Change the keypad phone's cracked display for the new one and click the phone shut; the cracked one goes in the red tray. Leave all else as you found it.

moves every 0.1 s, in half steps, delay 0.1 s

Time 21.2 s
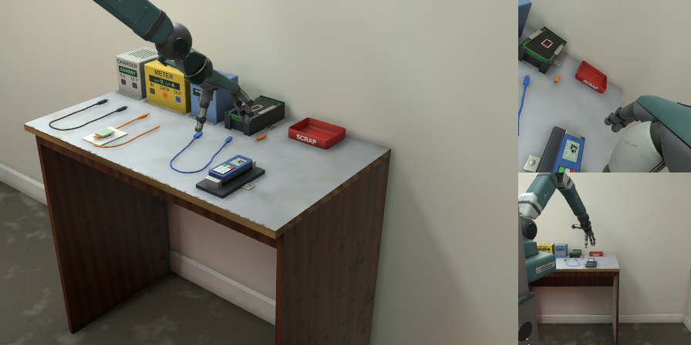C528 R479645588500600499586500551096t515488623i521606624m504606625e394540535

hold
B503500497
B511500489
B523500478
B535499467
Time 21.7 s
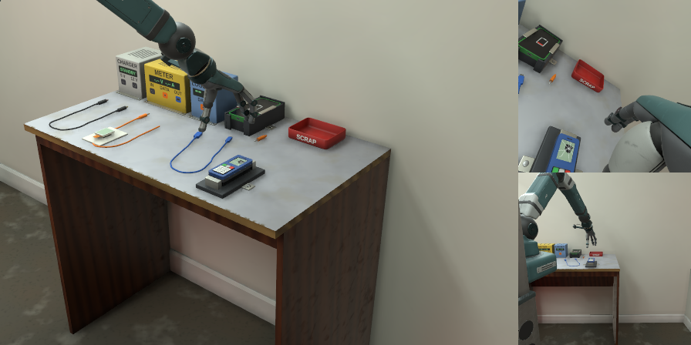C528 R483644586501600499587500549096t515488623i521606624m504606625e396540535

R504504499 B544498458
R504502497 B552498451
B558497447
B563497441
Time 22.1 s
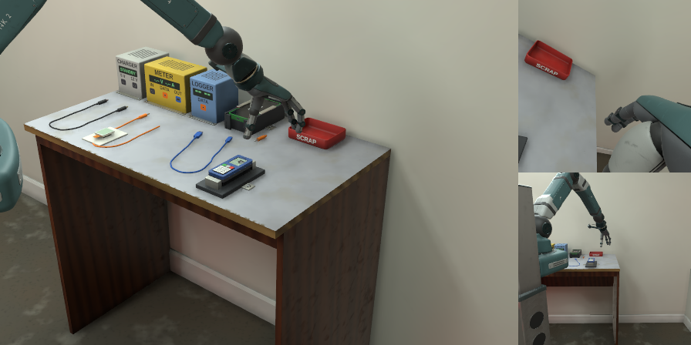C528 R516645572500600499594500535096t515488623i521606624m504606625e423540535

B565496439
B566496439
B564496441
B560497446
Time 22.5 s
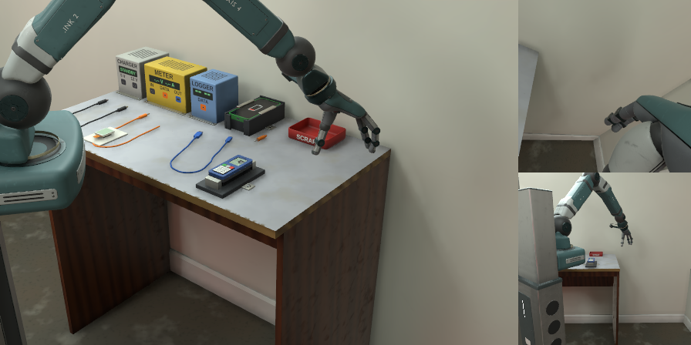C528 R548645552500600499598500519096t515488623i521606624m504606625e447540531

B554497451
B546498457
B537498466
B526499476
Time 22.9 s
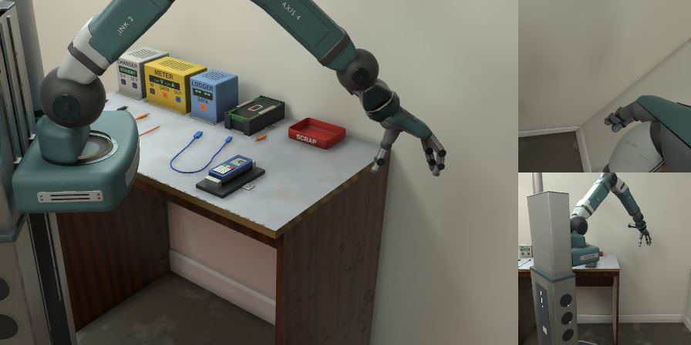C528 R575645528500600499600500503096t515488623i521606624m504606625e475540522

B515499487
R496496503 B505499493
B500499488
B498499475
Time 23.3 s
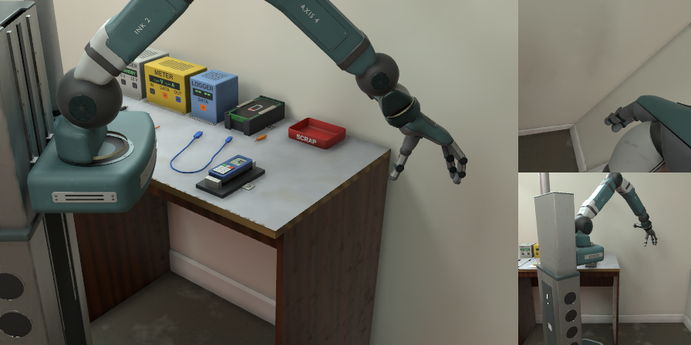C528 R579644523500600499600500500096t515488623i521606624m504606625e479540520

R501502496 B498499460
B498500448
B497500438
B496500431
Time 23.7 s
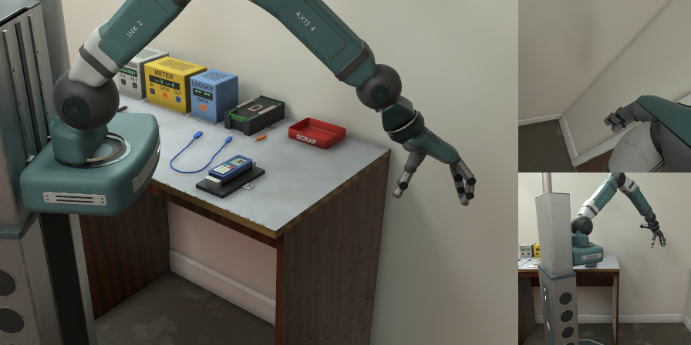C528 R577645498500600499599500485096t515488623i521606624m504606625e477540510

R498498498 B496500427
B497500426
B497500427
B497500432
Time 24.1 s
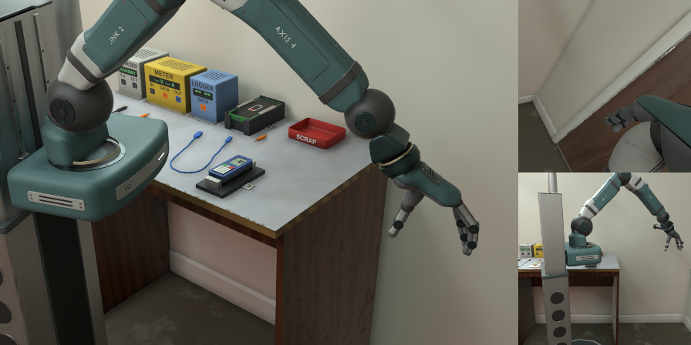C528 R566645461500600499593500464096t515488623i521606624m504606625e472540495

R500500500 B497500439
B497499448
B498499460
R500500502 B498499474
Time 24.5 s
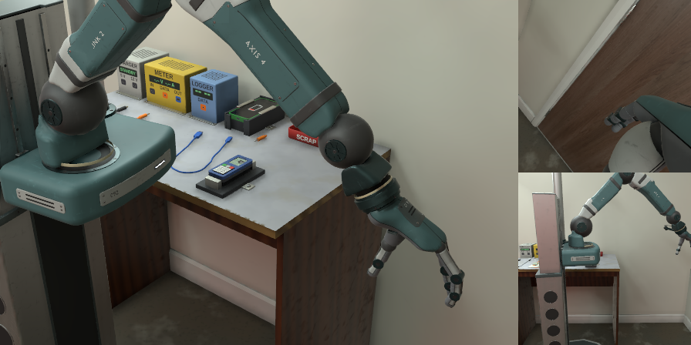C528 R555645439499600499587500450096t515488623i521606624m504606625e467540487

B499499488
R500500502 B496499498
B490499501
B481499500
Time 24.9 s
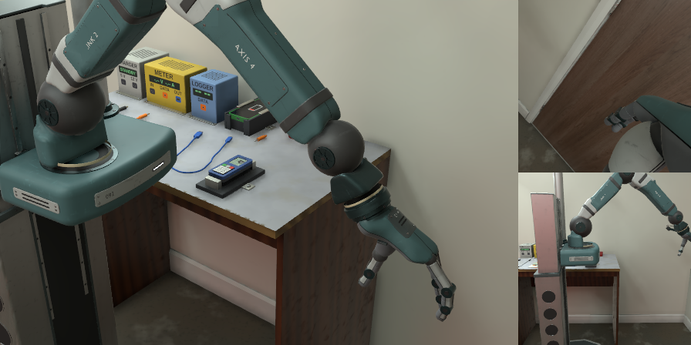C528 R551645435499600500585500448096t515488623i521606624m504606625e465540484

B473499497
B465500494
B458500492
B451500493
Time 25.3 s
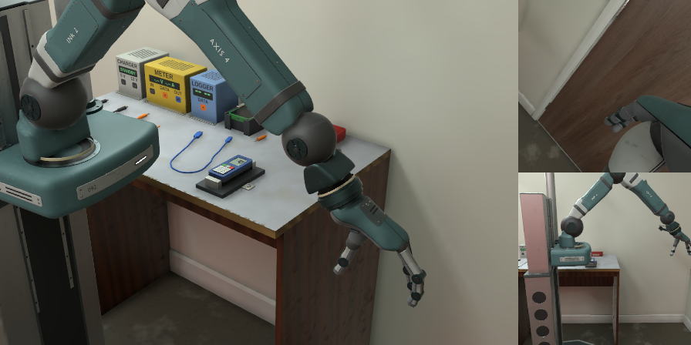C528 R539645444499600500586500448096t515488623i521606624m504606625e451540493

B445501494
B440501494
B436501496
B433501497
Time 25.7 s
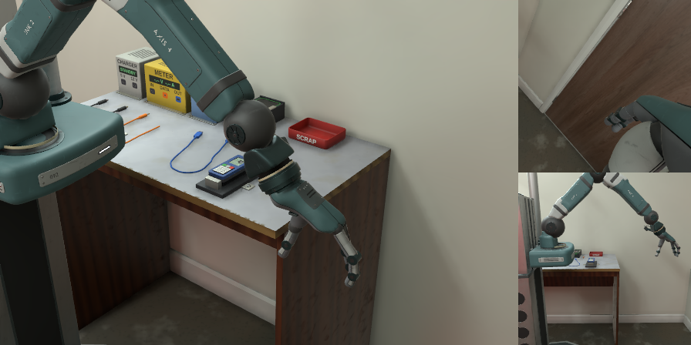C528 R516645456499600500585500448096t515488623i521606624m504606625e429540506

B431501497
B430501498
B430501498
B431501499
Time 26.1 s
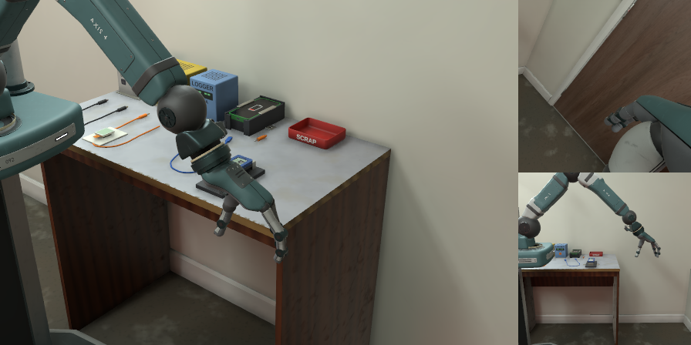C528 R489645471500600499585500448096t515488623i521606624m504606625e403540521

B433501500
B436501501
B440501501
R502500500 B445501501
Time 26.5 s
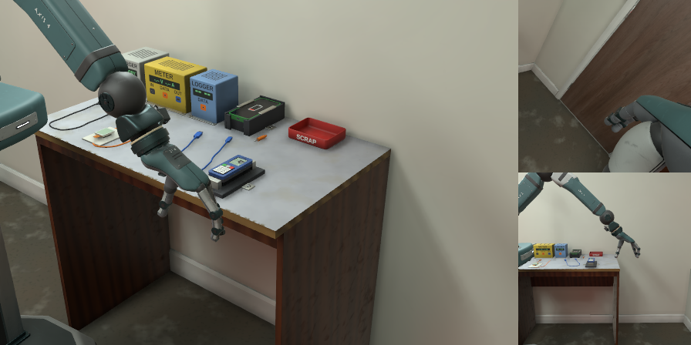C528 R465645485500600499585500447096t515488623i521606624m504606625e379540536

B452501502
B458501502
B465501502
B473501502
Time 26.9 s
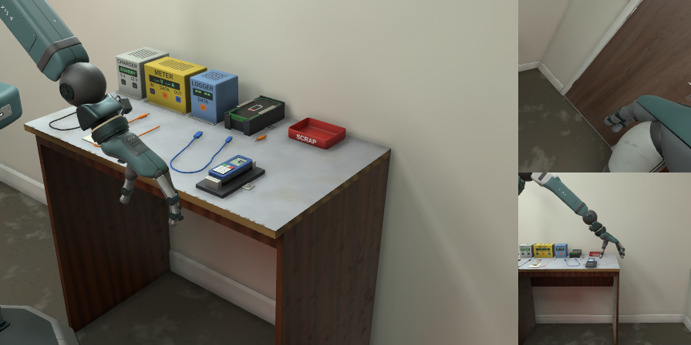C528 R449645495500600499585500447096t515488623i521606624m504606625e362540545

B482500503
B490500502
hold
hold
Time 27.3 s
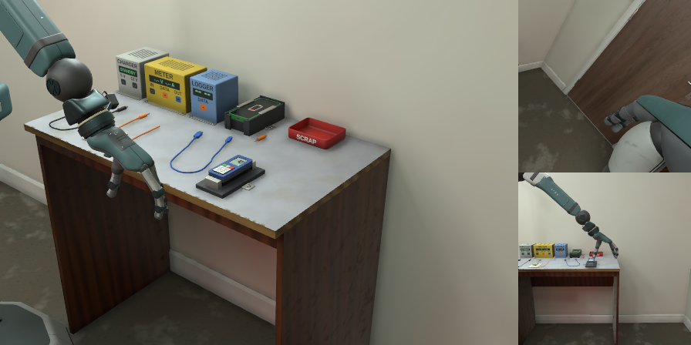C528 R445645499500600499585500448096t515488623i521606624m504606625e358540549

hold
hold
hold
Rm500499500 B500500500
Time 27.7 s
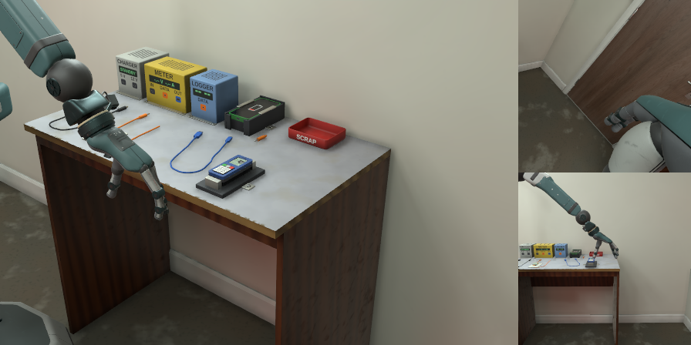C528 R445645498500600499585500448096t515488623i521606624m504606625e358540548

Ri498500500m500488501
Ri496500500m500457488
Ri495500500m501442464
Rm502457455
Ri498500500m502481466
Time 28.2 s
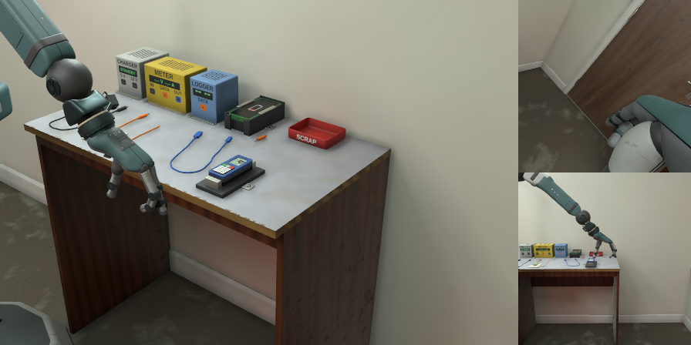C528 R445645498500600499585500448076t515488623i517605624m505553602e358540548

hold
Rm500498493
Rm500500495
R503502510502502498500t500510501i500490501
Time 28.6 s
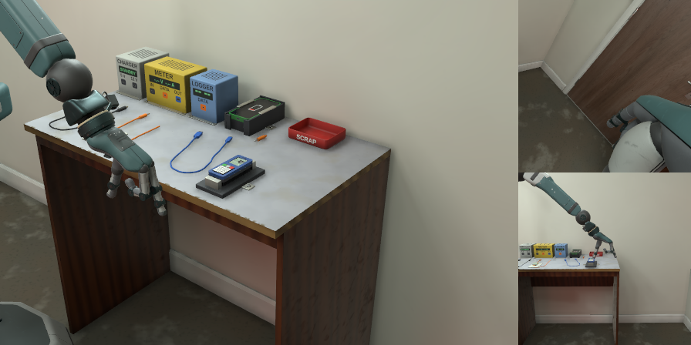C528 R445645498500600499585500448072t515488623i516605624m506543577e358540548

R511504533505504493500t500512501i500489501
R518506558509506489500t500514501i500487501
R525508577512508486500t500512500i500487500
R530510587514508484500t500505500i500498500
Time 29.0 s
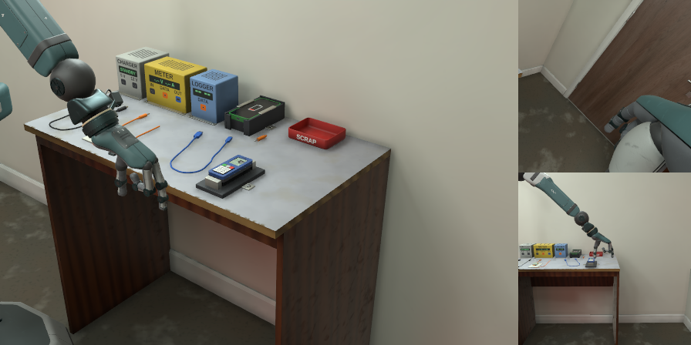C528 R448646507506600504583498444051t515501624i516592625m506544574e359539552

R531512593516508484500t500511500i500489500m500500499
R531512595518508483500t500504500i500496500m500499500
R531512595518508483500t500504500i500496500
R531512593520508485500t501517498i501484498m500500499
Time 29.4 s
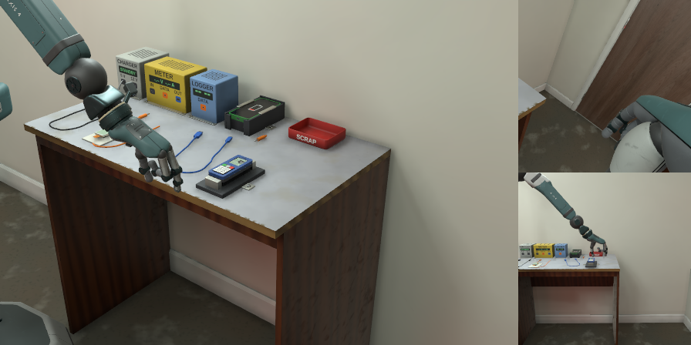C528 R454648525517598513579495440037t515510625i516582626m506544574e361538557

R531514595520508485500t500501500i499500500m500501500
R531514595520506485500i499504500
R529512595520506485500m500500501
R531516593522506487500i500503500
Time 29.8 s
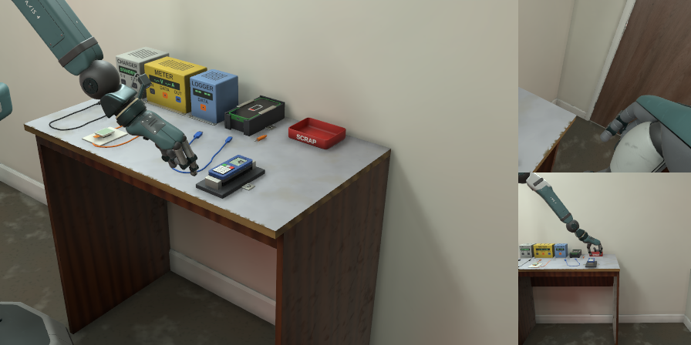C528 R462651548530591528575496434034t515514624i515581625m506544574e366540565

R531522593521504489500
R530532587517500492500
R527544577511496494500
R521546564508494497500
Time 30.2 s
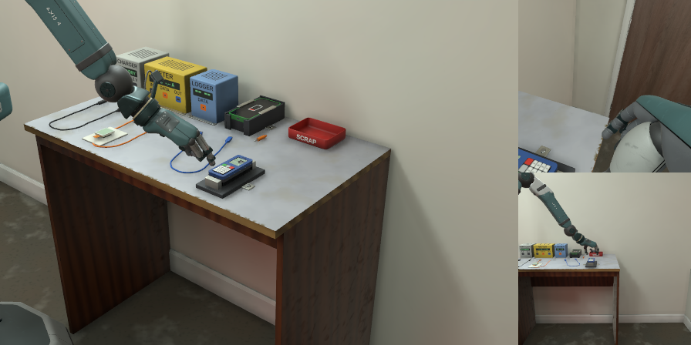C528 R469656567537584539574500432036t515512625i515582625m506544574e373546571

R516540546504494497500
R508530529
hold
hold
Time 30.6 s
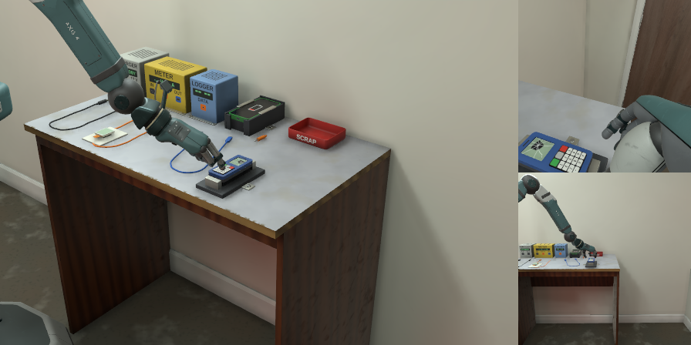C528 R472664576536583542576500435036t515512625i515582625m506544574e378551573

R500498500
hold
R505502505500498500500
R515506518
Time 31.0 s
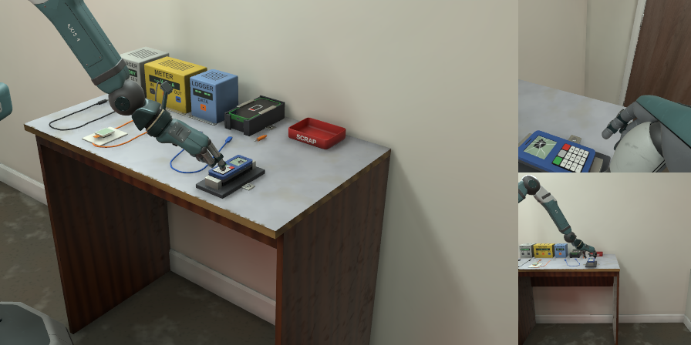C528 R472664576536583543576500435036t515512625i515582625m506544574e378551574

R527510535504496497500
R539516551505496495500
R540522553503494495500
R530530540504496497500
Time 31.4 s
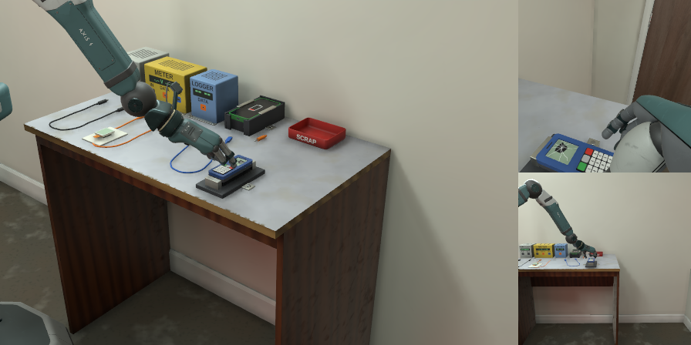C528 R480668586537581546578500438036t515512625i515582625m506544574e382557577

R517528524
R507520509
R502510502500500498500
R500504500
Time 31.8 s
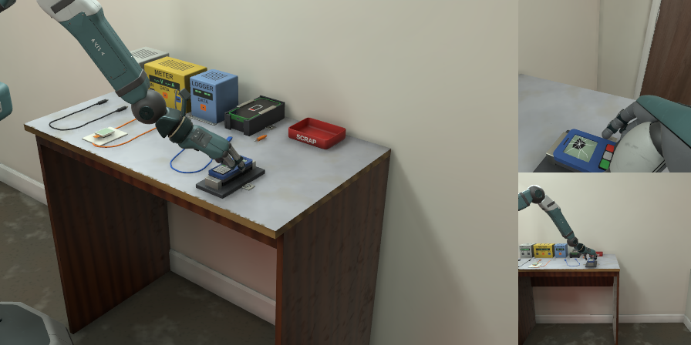C528 R482672589537580547579500438036t515512625i515582625m506544574e385562579

R500500500
hold
Rt500506500i500495500
Rt500513500i500488500
Ri500488500
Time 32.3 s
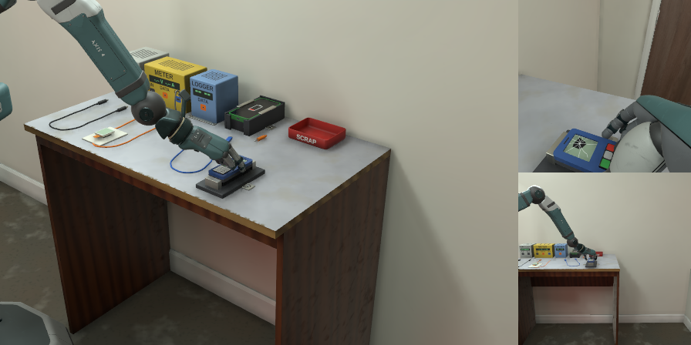C528 R482672589537580547579500439035t515513625i515581625m506544574e385562579

Rt500511500i500501500
Rt501512497i502485497m500500499
Rt502529491i504467491m500500497
Rt504542482i507453481
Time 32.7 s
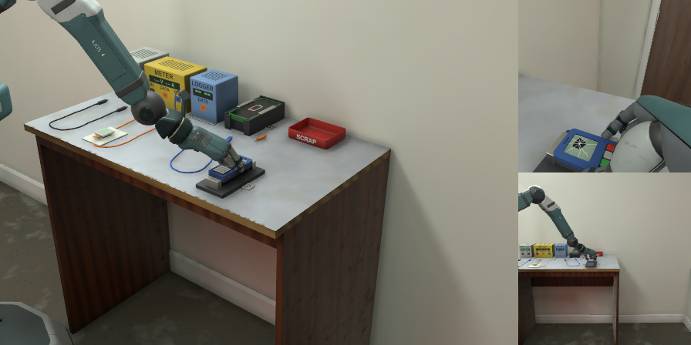C528 R482672589537580547579500439025t515521625i515578625m506544574e385562579

Rm500500497
Rt504544481i507454480m500500497
Rm500500497
Rm500500497
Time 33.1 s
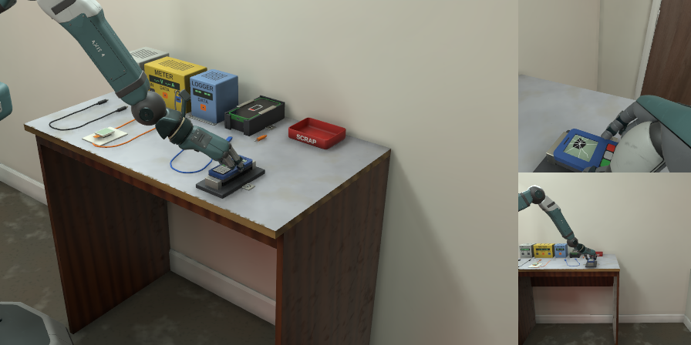C528 R482672589537580547579500439024t515522624i516577625m506544569e385562579

hold
Ri506453480m500500497
hold
R500496500m500500497
R500492500
R498488500
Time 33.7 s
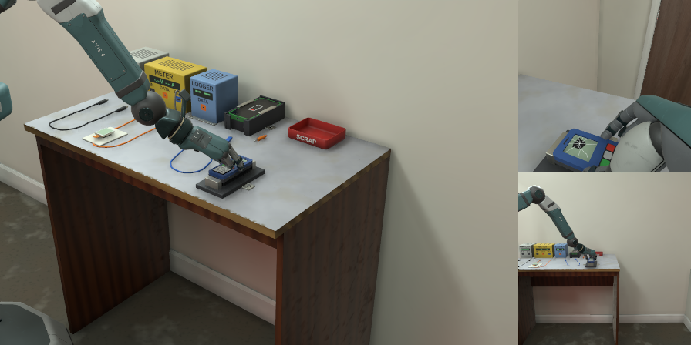C528 R482672589537580547579500438024t515522624i515577625m506544565e385562579

R498484500t505543481m500501498
R498490500t504541481i506457480
R498490498
R498486498t505541480
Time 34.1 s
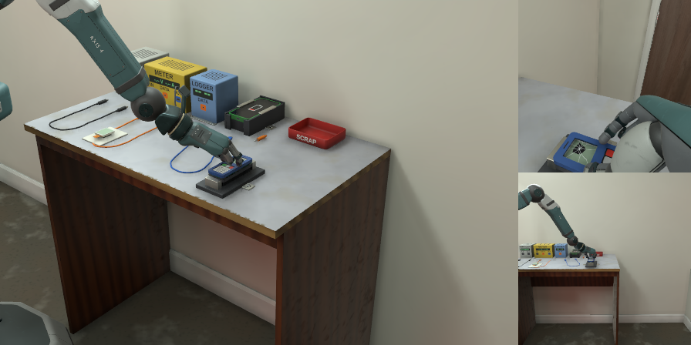C528 R482669589537580547579500438017t515526624i516571625m506545563e384560579

R498484498
R498482498
R498482498
hold
